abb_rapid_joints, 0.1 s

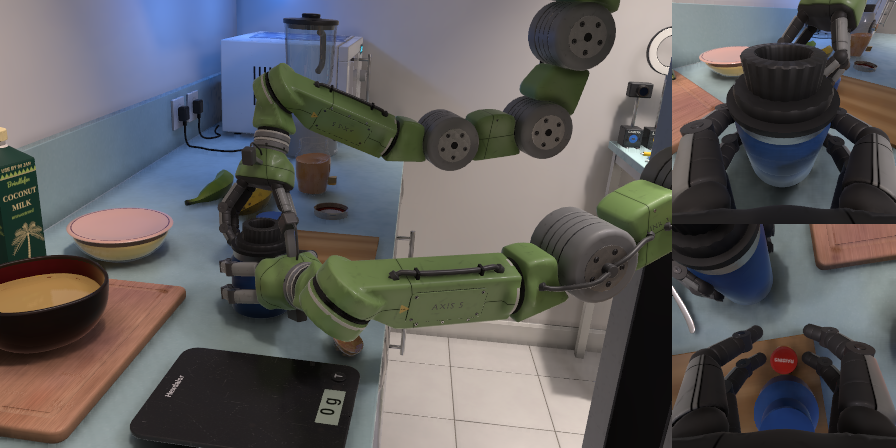R joints 2 15 56 42 66 -121 75, 648 -116 53, 22 40 -89, 88 -48 0, 44, tips 18 -31 146, 18 29 146, -18 29 146, -18 -30 146. L joints 4 14 39 38 102 -95 33, 649 1 51, 25 -93 -28, -97 -26 -1, 72, tips 19 44 146, 18 -45 147, -18 -48 147, -18 46 146. Torso joints 708. Base. Camera 745 843 437, -22 -91 -34, -97 22 4
T_ROB_R: MoveAbsJ [2.1,14.5,55.6,41.9,65.8,-121.2,74.5], vmax, fine, tool0;
T_ROB_R: g_MoveTo 43.9;
T_ROB_R: Set_thumb [18.1,-30.6,146.0];
T_ROB_R: Set_index [18.4,29.3,146.2];
T_ROB_R: Set_middle [-18.4,29.5,146.0];
T_ROB_R: Set_ring [-18.4,-30.2,145.9];
T_ROB_L: MoveAbsJ [4.1,14.2,39.1,38.4,102.1,-95.4,33.1], vmax, fine, tool0;
T_ROB_L: g_MoveTo 72.5;
T_ROB_L: Set_thumb [19.2,43.8,146.1];
T_ROB_L: Set_index [18.4,-44.7,146.7];
T_ROB_L: Set_middle [-18.4,-47.7,146.7];
T_ROB_L: Set_ring [-18.4,45.8,146.0];
Set_torso [708.0];
Set_base [0.0,0.0,0.0];

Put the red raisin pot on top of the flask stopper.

T_ROB_R: MoveAbsJ [2.1,14.4,55.4,42.0,65.7,-121.0,74.4], vmax, fine, tool0;
T_ROB_R: g_MoveTo 47.1;
T_ROB_R: Set_thumb [18.1,-31.6,146.8];
T_ROB_R: Set_index [18.4,31.7,146.9];
T_ROB_R: Set_middle [-18.4,32.3,147.0];
T_ROB_R: Set_ring [-18.4,-32.2,147.0];
T_ROB_L: MoveAbsJ [4.1,14.3,39.1,38.4,102.2,-95.5,33.0], vmax, fine, tool0;
T_ROB_L: g_MoveTo 57.7;
T_ROB_L: Set_thumb [19.0,15.6,141.2];
T_ROB_L: Set_index [17.4,2.1,132.4];
T_ROB_L: Set_middle [-19.4,0.7,133.7];
T_ROB_L: Set_ring [-19.4,-1.8,133.4];
